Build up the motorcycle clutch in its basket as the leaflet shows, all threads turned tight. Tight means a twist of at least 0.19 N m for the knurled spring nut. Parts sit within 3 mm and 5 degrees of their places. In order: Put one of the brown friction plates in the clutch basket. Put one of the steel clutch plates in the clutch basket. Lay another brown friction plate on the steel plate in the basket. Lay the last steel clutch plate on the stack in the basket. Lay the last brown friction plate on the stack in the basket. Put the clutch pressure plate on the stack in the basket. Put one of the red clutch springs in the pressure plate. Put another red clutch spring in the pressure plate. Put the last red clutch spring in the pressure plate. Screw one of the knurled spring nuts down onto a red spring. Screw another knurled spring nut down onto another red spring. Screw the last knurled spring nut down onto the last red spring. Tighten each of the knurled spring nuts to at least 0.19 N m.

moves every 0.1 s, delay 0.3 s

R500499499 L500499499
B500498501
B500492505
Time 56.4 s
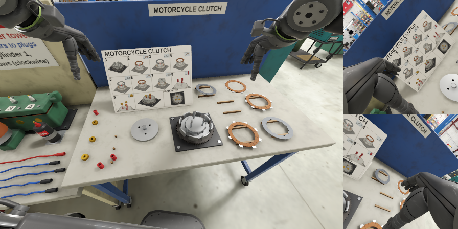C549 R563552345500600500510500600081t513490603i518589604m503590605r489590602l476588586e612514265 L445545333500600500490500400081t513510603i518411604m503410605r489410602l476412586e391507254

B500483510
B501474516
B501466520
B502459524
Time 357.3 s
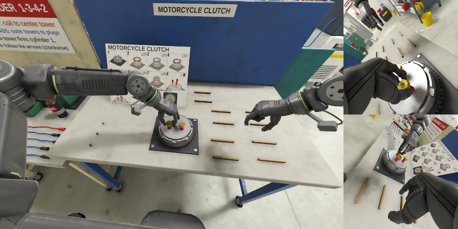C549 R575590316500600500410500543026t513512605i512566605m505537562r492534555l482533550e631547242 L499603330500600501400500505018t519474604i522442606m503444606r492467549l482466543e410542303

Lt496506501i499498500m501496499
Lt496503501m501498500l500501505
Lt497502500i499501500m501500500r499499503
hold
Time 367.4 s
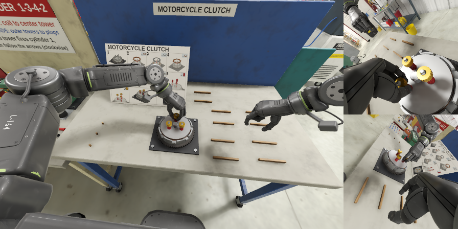C549 R574590316500600500410500543026t513512605i512566605m505537562r492534555l482533550e631547242 L507606340501600500405500533006t521470603i522450605m505452604r491466550l482466545e424549311

Lt500493498i499504499m500503499r500501500l501500500
Lt503500500i501500500m500499500r500501501l500501501
Lt503501500i501499500
Lt502501499i500499499m500498499
Lt501501499i500498499m500498499
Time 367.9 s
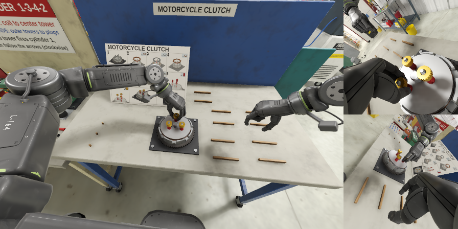C549 R574590316500600500410500543026t513512605i512566605m505537562r492534555l482533550e631547242 L507606340501600500406501533009t518472604i521449605m505452604r492465548l482466544e424550311

Lt499505500i500494500m500495500r500500501
Lt496508500i499491500m500491500r500500502l500500501
Lt495507501i499493500m501490500
Lt495505501i499497500m500494500l501501504
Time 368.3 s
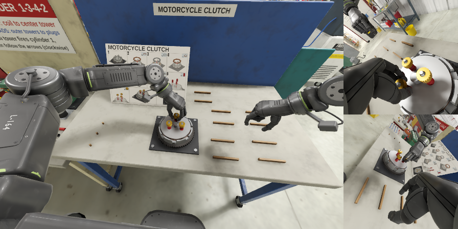C549 R575590316500600500410500543026t513512605i512566605m505537562r492534555l482533550e631547243 L507606340500600500406500533014t520474603i522447605m505447604r492466549l482467545e424549311

Lt496502501m500499501r500500502
Li499500500
L499499499r500500502
L500494499t499500500r500500502l500500501
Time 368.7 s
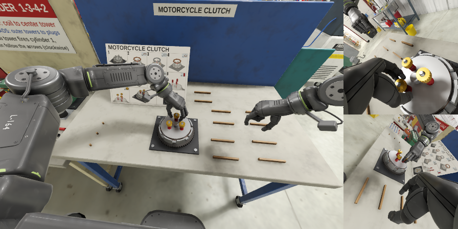C549 R575590316500600500410500543026t513512605i512566605m505537562r492534555l482533550e631547243 L507606340500600500406500533030t515482604i521439605m505438605r492466551l482467547e424549311

L501490498l500500501
L501491498r500500502
hold
hold
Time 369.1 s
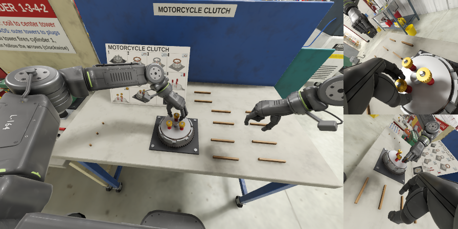C549 R575590316500600500410500543026t513512605i512566605m505537562r492534555l482533550e631547243 L507605340500600500406500533030t513482605i520439605m505439606r492466554l482468549e424549311

hold
L498497500500497500500t500497500i500502501m500503500
L498494500500493500500t500496499i500501500m500502499
L498493499501491500500t501486497i500505499m500507498r500500499l500499499
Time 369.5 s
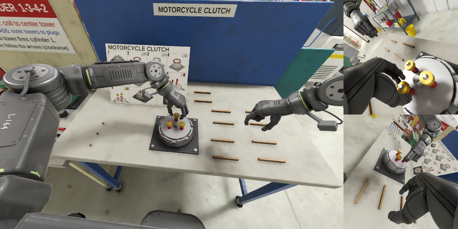C549 R575590316500600500410500543026t513512605i512566605m505537562r492534555l482533550e631547243 L508603340500600500406500533030t513482605i520439605m505439606r492466555l482468550e424548311

L498493499500490500500t500499500i500501500m500501500r500500501l500500501
L498493499500491500500t500492498i500505499m500504499r500500499l500500499
L498493499500491500500t500495499r500500498l501500498e495491497
L498495499500491500500t500493498i500505499m500504499e496489497
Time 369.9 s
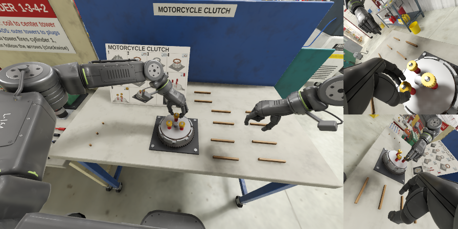C549 R575590316500600500410500543026t513512605i512566605m505537562r492534555l482533550e631547243 L507601340500600500403500524019t513475604i520443605m505444604r492466555l482467549e423546310

L499498499500490500500t500506502i500498501m500498501r500500501l500500501e498490498
L499499499500490500500
L499499499500490500500i500497501
L499499499500491500500
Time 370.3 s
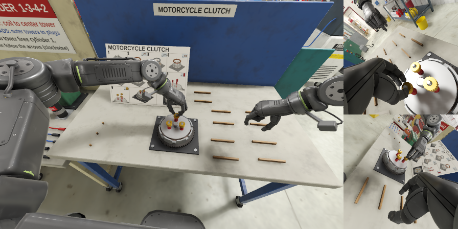C549 R575590316500600500410500543026t513512605i512566605m505537562r492534555l482533550e631547243 L507600340500600500401500512012t513470603i520446604m505446604r492466553l482467548e421543309

L499500499500491500500
L499500499500491500500
L499499499501490500500
L499499499501490500500
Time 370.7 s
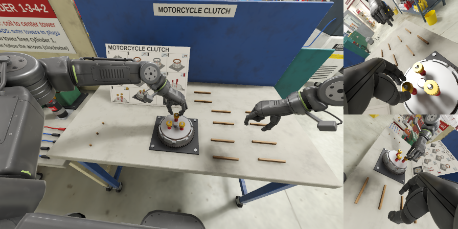C549 R575590316500600500410500543026t513512605i512566605m505537562r492534555l482533550e631547243 L507600340500600500400500500021t513478605i520443605m505444605r492466555l482467550e420540309

L499499499500491500500
L499500498500491500500
L499500499500491499500
L499499499500491499500
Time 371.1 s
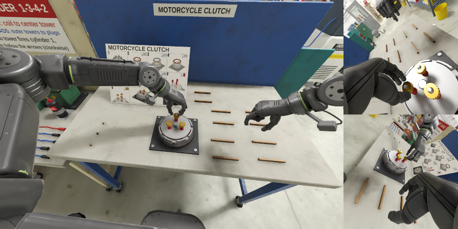C549 R575590316500600500410500543026t513512605i512566605m505537562r492534555l482533550e631547243 L507600340499600500401499488022t513478605i520443605m505443605r492466555l482467550e419538308

L499499499500490500500
L499499499500490500500
L499500498500491500500e505487498
L499500499501491500500
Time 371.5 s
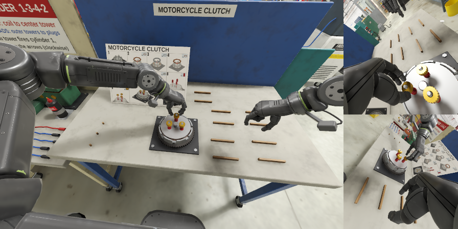C549 R575590316500600500410500543026t513512605i512566605m505537562r492534555l482533550e631547243 L507600341500600500403500476022t513478605i520443605m505443605r492466555l482467550e419535307

L499499499501491500500
L499499499500491500500
L500499499500491500500
L499500498500494500500
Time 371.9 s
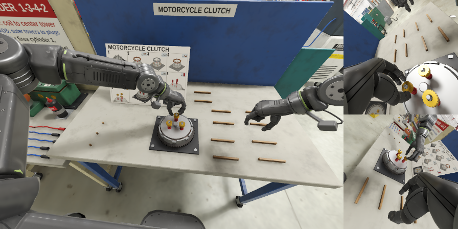C549 R575589316500600500410500543026t513512605i512566605m505537562r492534555l482533550e631547243 L507600340500600501406500465022t513478605i520443605m505443605r492466555l482467550e421529306

hold
hold
hold
Lt500496500i500503500m500502500
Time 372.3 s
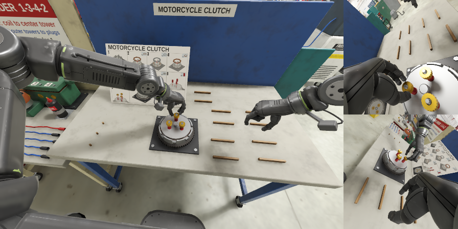C549 R575589316500600500410500543026t513512605i512566605m505537562r492534555l482533550e631547243 L507600340500600500410500457022t513478605i520443605m505443605r492466555l482467550e422526305

Lt500493500i500505500m500504500
Li500505500m500504500
Lt500494500i500505500m500504500
Li500505500m500505500
hold
Lt500497499i500501500m500501500
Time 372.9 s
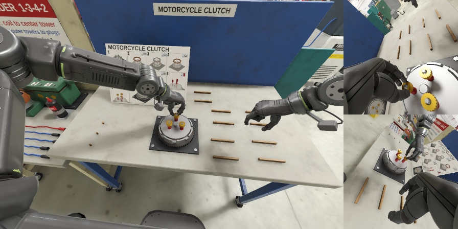C549 R575589316500600500410500543026t513512605i512566605m505537562r492534555l482533550e631547243 L507600340500600500410500457011t513472605i520448605m505447605r492466555l482467550e422526305

Lt500493498i499503499m500502499r500500499
Lt499500500i500501500m500502500r500500501
hold
Lr500500501
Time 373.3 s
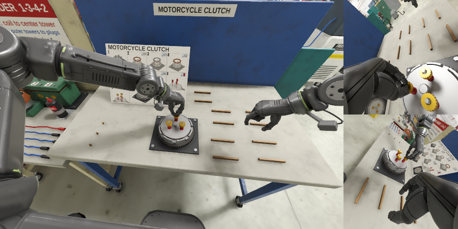C549 R575589316500600500410500543026t513512605i512566605m505537562r492534555l482533550e631547243 L507600340500600500410500457004t513468605i520452606m505451605r492466555l482467550e422526305

L499500499
Li500501500
L499501499
L499501499
L499502499
L499504499i500501499
L499506499
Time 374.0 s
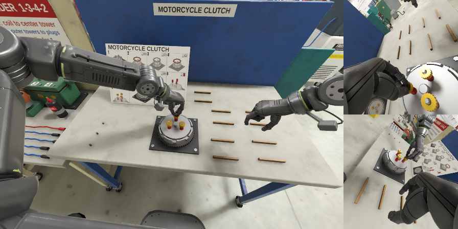C549 R575589316500600500410500543026t513512605i512566605m505537562r492534555l482533550e631547243 L507600340500600500410500457003t512468605i520453606m505453605r492466556l482467550e422527306

L498508499
L498509499i500499500
L497511499
Lt501499499m501499501
L497511499i501498501m501498501
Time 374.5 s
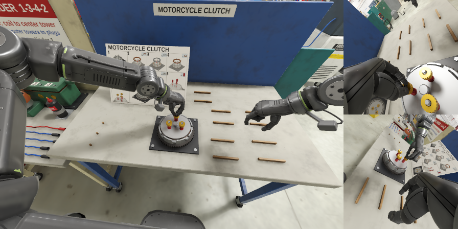C548 R575590317500600500410500543026t513512605i512566605m505537562r492534555l482533550e631547243 L507600341501600501410501457002t512469605i520454604m505454605r492466556l482467550e422527306

Li501498502m501498502
Li500496501m500498501
Lt501493498i500498500m499500500r500500499
Lt501489497i499500500m500502499r500500497l501500498
L497512499t502487496i499502500m500504499
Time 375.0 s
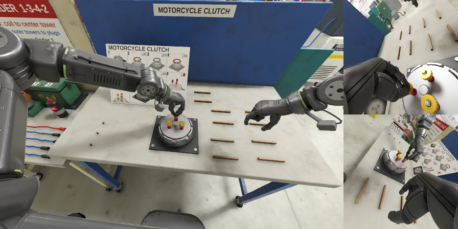C548 R575590317500600500410500543026t513512605i512566605m505537562r492534555l482533550e631547244 L507600341501600501410501457003t512470604i520455604m505455604r492466556l482467550e422527307

L497514499499501502500t503483494i499505499m500506498
L497515500499507502500r500500498l501500498
L497515500499515502500t503485494i500503499m500504498r500500498
L496515500499520501500t502486495m500502499r500500498l500500498
L496516500499522501500t501487496i500502500r500500498l500500498
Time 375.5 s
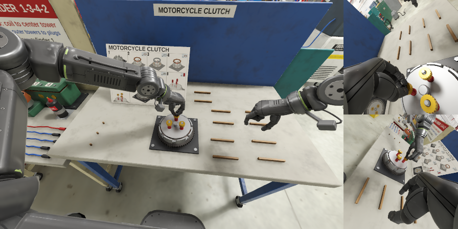C548 R575590317500600501410500543026t513512605i512566605m505537562r492534555l482533550e631547244 L508601341501600501409501458002t512469604i519454604m505456604r492466553l482467548e422528307

L497515499499523501500t500488496r500500498e500528507
L498515499499523501500r500500498l500499498
L498516499499523501500r500500498
L498515499500523501500
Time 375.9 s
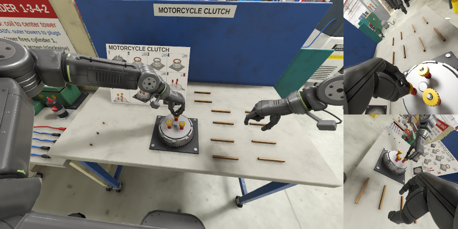C548 R575590317500600501410500543026t513512605i512566605m505537562r492534555l482533550e631547244 L507601342501600501402501480001t515469604i519453604m505458603r492466551l482467545e420537309

L498515499500524501500t497489496m500499501r500499498l500499499
L497515499500522501500
L497515499500516501500i500502500
Lr499499499l500499499
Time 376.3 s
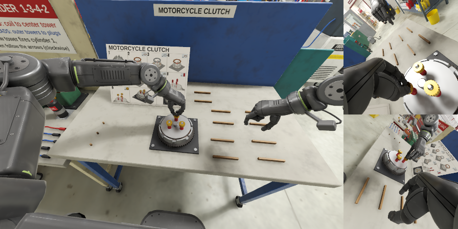C548 R575590317500600501410500543026t513512605i512566605m505537562r492534555l482533550e631547244 L507601342501600501400501508001t517469605i519453604m505458602r492466549l482466544e421544311

hold
hold
L497511499r500499500
L497506499t495492498i500501501m500497501r500500501l500500501
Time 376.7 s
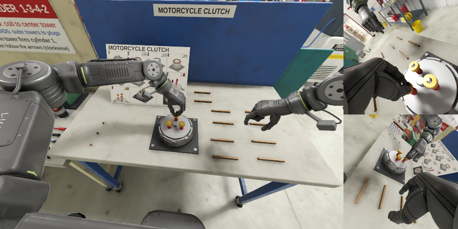C548 R575590317500600501410499543026t513512605i512566605m505537562r492534555l482533550e631547244 L507601342501600501403501524001t519469604i519453604m505458603r492465547l482465543e423546312

L497501499t494499499i501498501m500493502r500501503l501501503e501495500
L497497498t494503500i501496501m500491502r500502507l501502506e501494500
L498497498t496505500i501496501r500501505l500501504
Li501496501
